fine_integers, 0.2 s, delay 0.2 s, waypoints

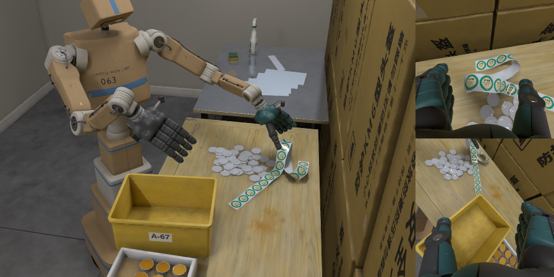R 674 -32 411, 19 58 -79, 95 8 29, 156, tips 0 -96 181, 43 93 184, 14 93 184, -14 93 184, -43 93 184. L 574 648 161, 52 36 -77, 57 -82 0, 156, tips 0 97 180, 43 -93 183, 14 -93 183, -14 -93 183, -43 -93 183. Camera 1900 -666 1301, -71 46 -53, 55 83 -1
67404,-3202,41070,-17788,-21164,-8773,15640,0,-9582,18063,4273,9284,18368,1424,9284,18368,-1424,9284,18368,-4273,9284,18368,57389,64823,16121,-26547,-8391,-9472,15640,0,9658,18025,4273,-9334,18345,1424,-9334,18345,-1424,-9334,18345,-4273,-9334,18345

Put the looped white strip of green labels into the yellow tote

67422,-3181,41125,-17772,-21155,-8790,15640,0,-9581,18064,4273,9284,18368,1424,9284,18368,-1424,9284,18368,-4273,9284,18368,58490,66492,10121,-26756,-7936,-9619,15640,0,9662,18023,4273,-9340,18342,1424,-9340,18342,-1424,-9340,18342,-4273,-9340,18342
